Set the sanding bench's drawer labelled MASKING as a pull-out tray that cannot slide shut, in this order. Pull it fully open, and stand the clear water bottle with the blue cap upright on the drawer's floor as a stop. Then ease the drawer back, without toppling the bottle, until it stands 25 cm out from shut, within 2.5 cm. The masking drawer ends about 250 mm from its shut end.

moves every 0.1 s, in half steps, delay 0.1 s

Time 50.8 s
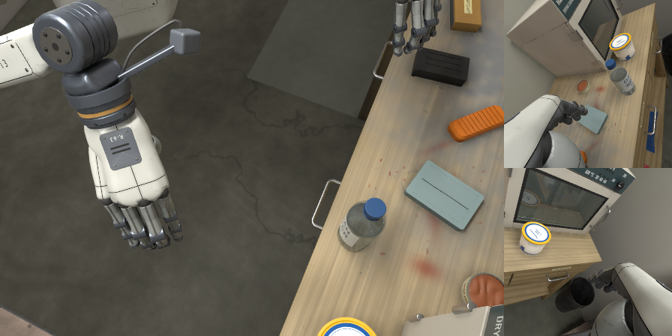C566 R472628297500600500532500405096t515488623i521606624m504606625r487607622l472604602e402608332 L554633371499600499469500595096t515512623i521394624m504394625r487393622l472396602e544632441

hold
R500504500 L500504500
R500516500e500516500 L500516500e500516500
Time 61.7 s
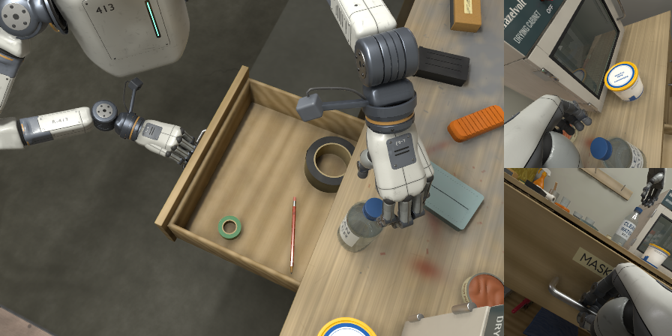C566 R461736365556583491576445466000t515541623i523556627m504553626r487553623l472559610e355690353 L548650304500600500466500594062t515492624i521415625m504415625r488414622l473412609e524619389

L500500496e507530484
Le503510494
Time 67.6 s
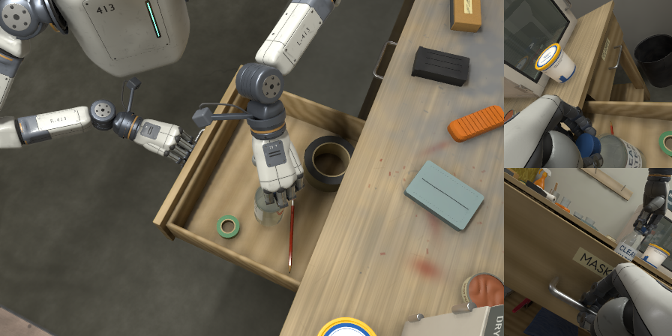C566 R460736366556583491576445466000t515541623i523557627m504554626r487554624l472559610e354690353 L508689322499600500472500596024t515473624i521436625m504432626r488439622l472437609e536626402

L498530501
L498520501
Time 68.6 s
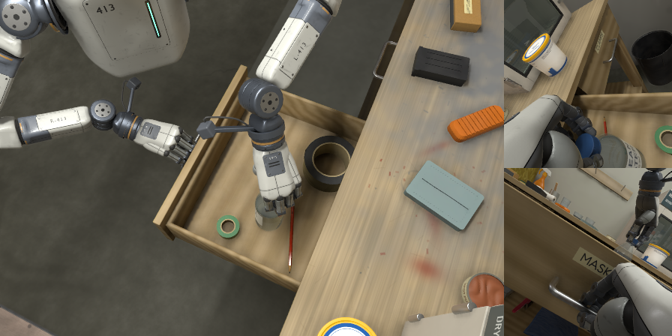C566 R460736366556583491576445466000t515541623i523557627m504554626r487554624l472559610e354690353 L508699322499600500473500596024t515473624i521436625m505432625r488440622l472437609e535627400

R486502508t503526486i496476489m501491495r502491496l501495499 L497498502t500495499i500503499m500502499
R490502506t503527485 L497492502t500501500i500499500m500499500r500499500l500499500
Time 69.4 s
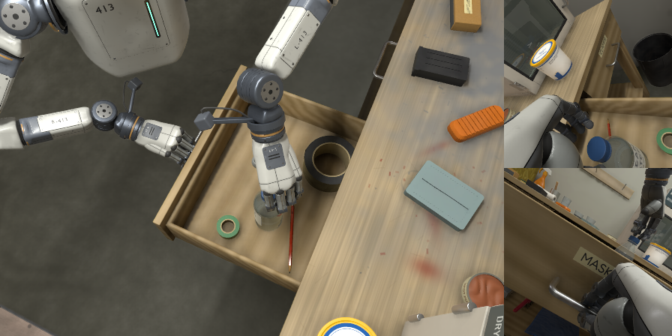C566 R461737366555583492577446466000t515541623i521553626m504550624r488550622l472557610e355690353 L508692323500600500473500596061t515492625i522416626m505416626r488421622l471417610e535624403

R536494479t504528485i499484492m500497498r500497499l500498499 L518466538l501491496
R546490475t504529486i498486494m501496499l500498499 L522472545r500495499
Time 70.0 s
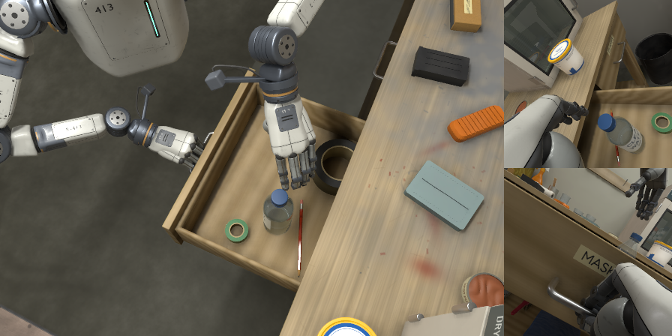C566 R470738362555583493577446465000t514539623i521546624m505546623r488545620l473553608e364692349 L513681336500600499473501596096t515512623i522396625m505394625r487393622l472398603e540625419

R551490472 L518482536
R549490473r500499499 L514488524
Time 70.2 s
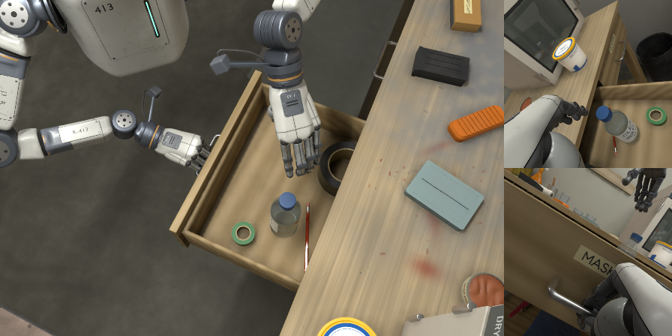C566 R474738360555583493577446465000t514539623i520546624m505546623r488544620l473553608e368693347 L515678341500600499473501596096t515512623i522396625m505394625r487393622l472396603e541627425

R544488476499498498500 L509494516
R535490480 L506498506
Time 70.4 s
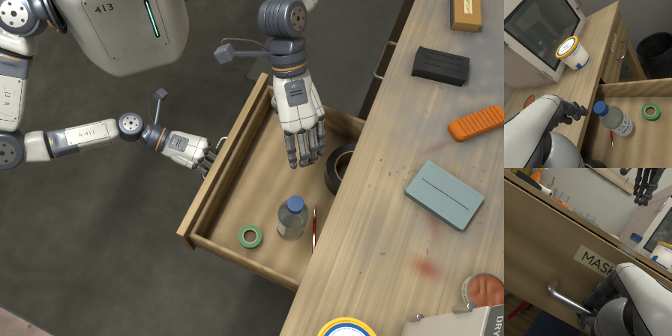C566 R477738359555583493577446465000t514539623i520546624m505546623r488544620l473553608e371693346 L517677343500600499473501596096t515512623i522396625m505394625r487393622l472396602e542629428

R528490484
R521488485
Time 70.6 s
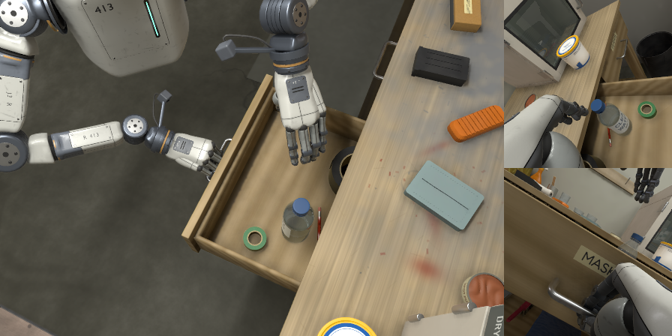C566 R480738357555583494577446466000t514539623i520546624m505546623r488543619l473553608e373693345 L517676345500600500473500596096t515512623i522396625m505394625r487393622l471396602e542630429

hold
hold
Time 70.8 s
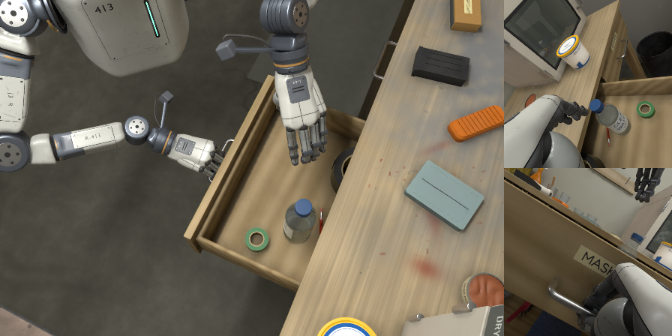C566 R481738357555583494577446465000t514539623i520546624m505546623r488543619l473553608e374693345 L517676345500600500473500596096t515512623i522396625m505394625r487393622l471396602e542630429

R515490489
hold
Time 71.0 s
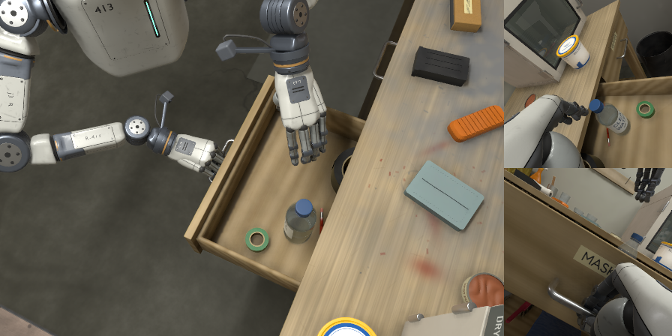C566 R481738357555583494577446465000t514539623i520546624m505546623r488543619l473553608e374693345 L517676345500600500473500596096t515512623i522396625m505394625r487393622l471396602e542630429

hold
L504502500
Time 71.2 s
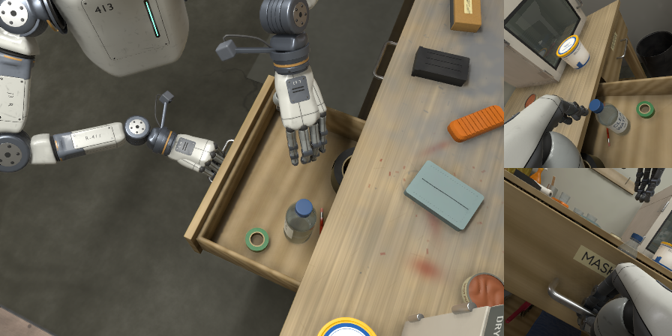C566 R481738357555583494577446465000t514539623i520546624m505546623r488543619l473553608e374693345 L517676345500600500473500596096t515512623i522396625m505394625r487393622l471396602e542630429

L506504499
L506504499
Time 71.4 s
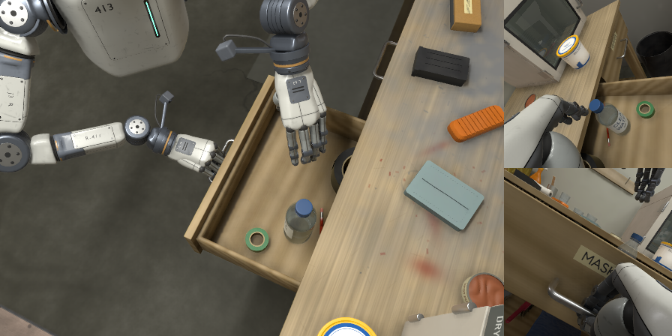C566 R481738357555583494577446465000t514539623i520546624m505546623r488543619l473553608e374693345 L517676345500600500473500596096t515512623i522396625m505394625r487393622l471396602e542630429

hold
hold
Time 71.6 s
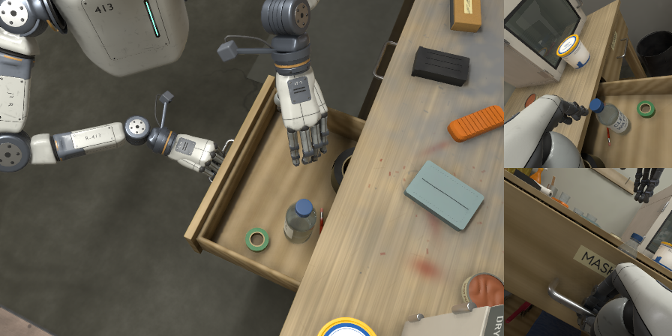C566 R481738357555583494577446465000t514539623i520546624m505546623r488543619l473553608e374693345 L518676345500600500473500596096t515512623i522396625m505394625r487393622l471396602e542630429

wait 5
R516490488
R520490486
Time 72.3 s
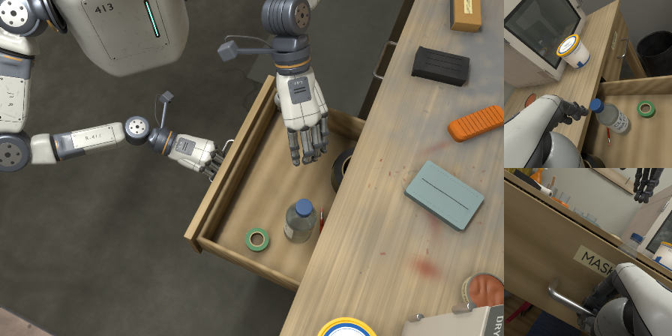C566 R481738357555583494577446465000t514539623i520546624m505546623r488543619l473553608e374693345 L518676345500600500473500596096t515512623i522396625m505394625r487393622l471396602e542630429

R523490484
R526490485
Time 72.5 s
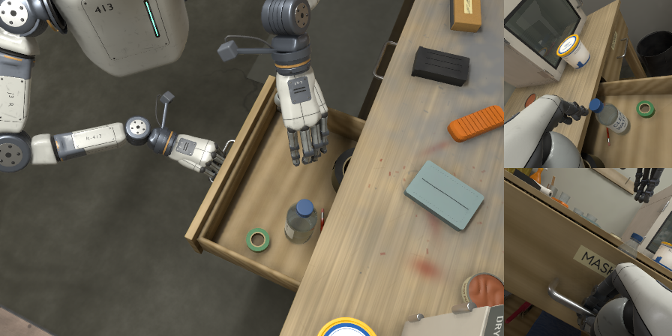C566 R481738357555583494577446465000t514539623i520546624m505546623r488543619l473553608e374693345 L518676345500600500473500596096t515512623i522396625m505394625r487393622l471396602e542630429

R523490484
R520490486
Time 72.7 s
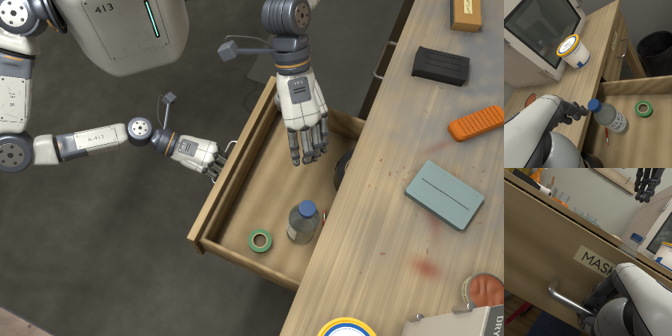C566 R483738356555583494577446465000t514539623i520546624m505546623r488543619l473553608e375693345 L518676345500600500473500596096t515512623i522396625m505394625r487393622l471396602e542630429

R518490487
hold
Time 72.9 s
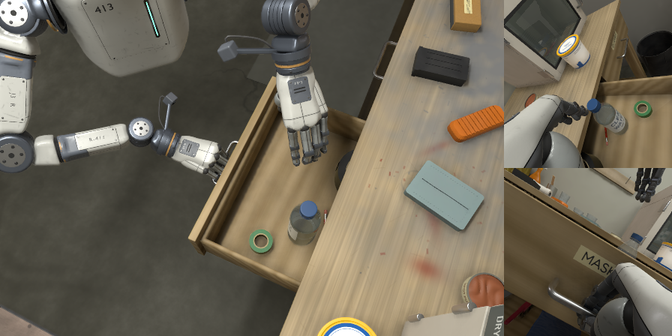C566 R483738356555583494577446465000t514539623i520546624m505546623r488543619l473553608e376693345 L518676345500600500473500596096t515512623i522396625m505394625r487393622l471396602e542630429

hold
hold
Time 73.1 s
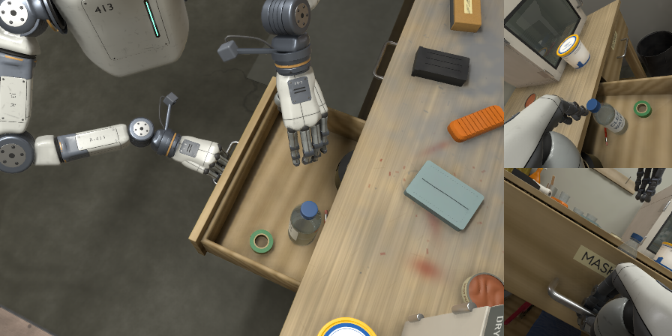C566 R483738356555583494577446465000t514539623i520546624m505546623r488543619l473553608e376693345 L518676345500600500473500596096t515512623i522396625m505394625r487393622l471396602e542630429

hold
R513490490t505529486i499487493m500499498r500501501l500501501
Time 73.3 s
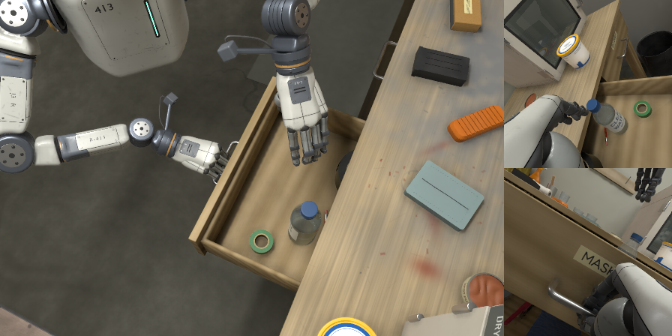C566 R483738356555583494577446465000t514539623i520546624m505546623r488543619l473553608e376693345 L518676345500600500473500596096t515512623i522396625m505394625r487393622l471396602e542630429

R511488491t503514494i500501499m499508501r499508502l498507502
R509488492t502487502i501525504m499526504r497528505l498519503
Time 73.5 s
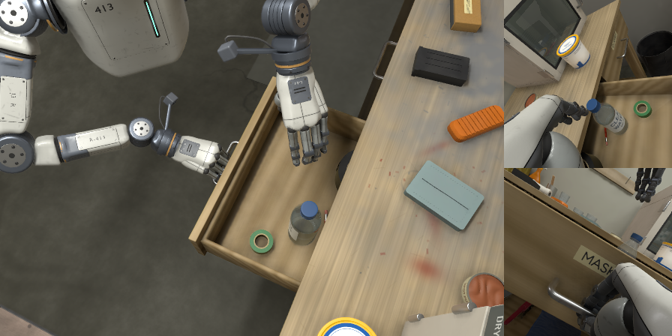C566 R483738356555583494577446465000t514539623i520546624m505546622r488544619l473553609e376693345 L518676345500600500473500596096t515512623i522396625m505394625r487393622l471396602e542630429

R508488493t501469502i501538502m499539504r498535503l499528501
R504482495500500500500t501465502i500528501m499539504r499530500e506484487
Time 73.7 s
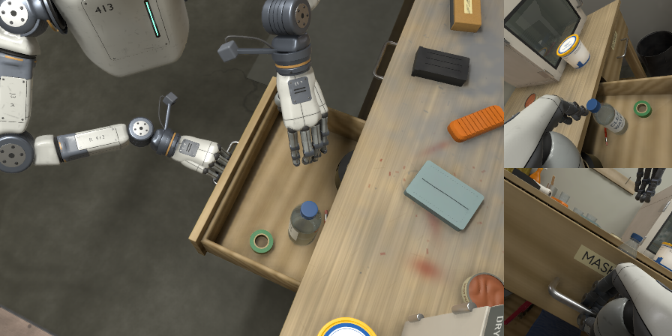C566 R483738356555583493577446465006t515535624i521560627m505552622r486558623l471566612e375694345 L518676345500600500473500596096t515512623i522396625m505394625r487393622l471396602e542630429

R502478496t500479499m500533500r500522499l501513498
R498472497t500494499i500513498m500528500r501516498l502508498
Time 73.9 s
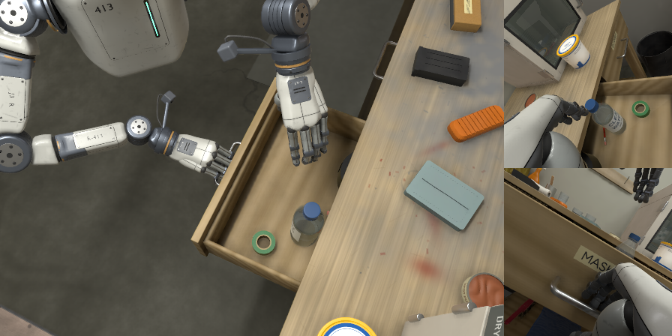C566 R482737357555583494577447465047t515510625i521577626m504568624r486572622l471581611e375693345 L518676344500600500473500596096t515512623i522396625m505394625r487393622l471396602e542630429

R493466500i500510499m500528500r502514499
R482462506i500505499m500527500r502516498
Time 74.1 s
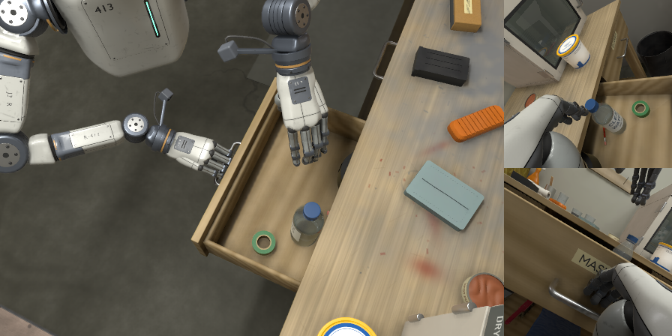C566 R480736357555583494577447464055t515508624i521582626m504574623r487578622l472585610e374692344 L518676344500600500473500596096t515512623i522396625m505394625r487393622l471396602e542630429

R472462512i500499500m499524499l500501500
R457462518m499516499r500500501
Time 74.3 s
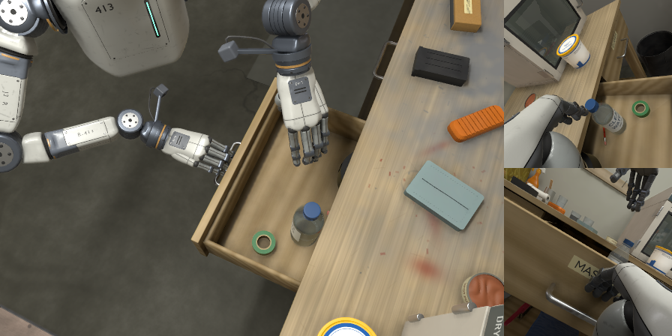C566 R478731358556583493576446465067t515508624i521587625m504593624r488591620l473588609e371690344 L518677344500600500473500596096t515512623i522396625m505394625r487393622l471396602e542630429

R449466523m500497501r499494501
R450468522m500486502e456474505
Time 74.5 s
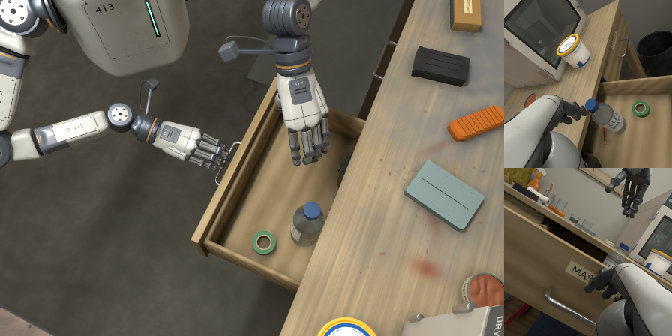C566 R473727360555583493577446465070t515508624i521586625m504602623r488591621l472588609e367687344 L518677344499600500473500596096t515512623i522396625m505394625r487393622l471396602e542630429

R460474519m500485502
R473482513
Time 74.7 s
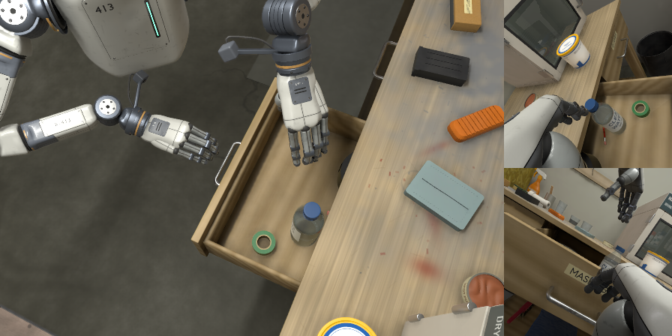C566 R468724362555583493577446465067t515508624i521585625m504595624r488587621l472588609e362685345 L518677344499600500473500596096t515512623i522396625m505394625r487393622l471396602e542630429

R483490507
R492496502
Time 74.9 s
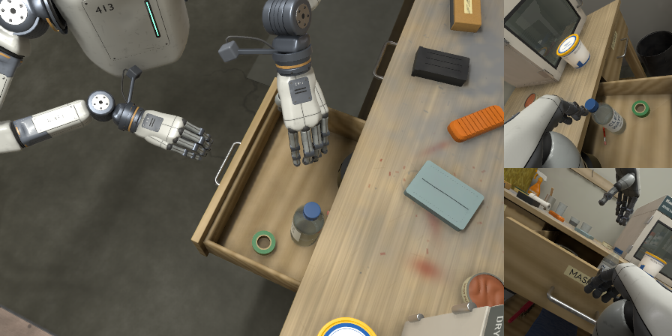C566 R465722364555583493577446466062t515508624i521585625m504586625r487587621l472588609e359683345 L518677344499600500473500596096t515512623i522396625m505394625r487393622l471396602e542630429

hold
hold
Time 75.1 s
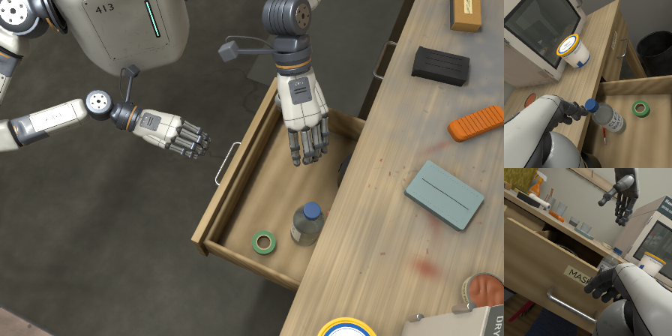C566 R464721364555583493577446466062t515508624i521585625m504586625r487587621l472588609e358683346 L518677344500600500473500596096t515512623i522396625m505394625r487393622l471396602e542630429

R500500500
hold
R501500502
hold
R499500503
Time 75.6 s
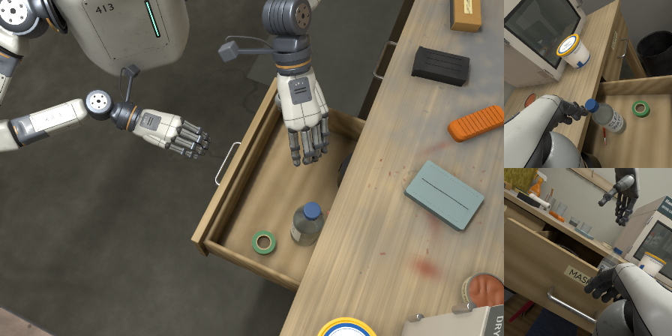C566 R464721364555583493577446466062t515508624i521585625m504586625r487587621l472588609e358683346 L518677344500600500473500596096t515512623i522396625m505394625r487393622l471396602e542630429

hold
hold
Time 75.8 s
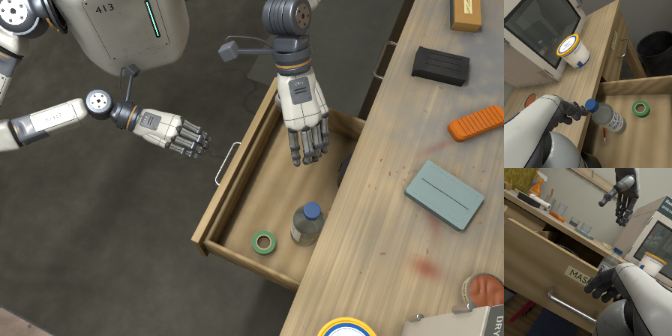C566 R464721364555583493577446466062t515508624i521585625m504586625r487587621l472588609e358683346 L518677344500600500473500596096t515512623i522396625m505394625r487393622l471396602e542630429

hold
hold
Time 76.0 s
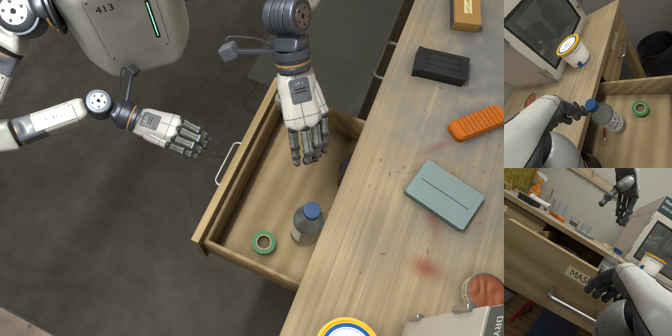C566 R464721364555583493577446466062t515508624i521585625m504586625r487587621l472588609e358683346 L518677344500600500473500596096t515512623i522396625m505394625r487393622l471396602e542630429

hold
hold
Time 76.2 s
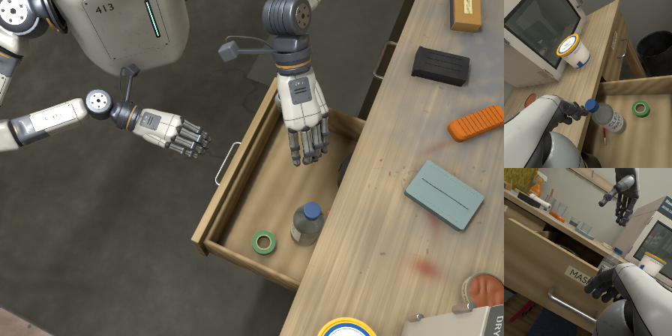C566 R464721364555583493577446466062t515508624i521585625m504586625r487587621l472588609e358683346 L518677344500600500473500596096t515512623i522396625m505394625r487393622l471396602e542630429

hold
hold
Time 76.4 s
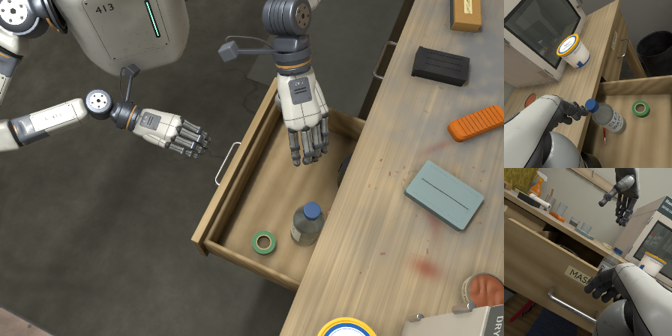C566 R464721364555583493577446466062t515508624i521585625m504586625r487587621l472588609e358683346 L518677344500600500473500596096t515512623i522396625m505394625r487393622l471396602e542630429

hold
hold
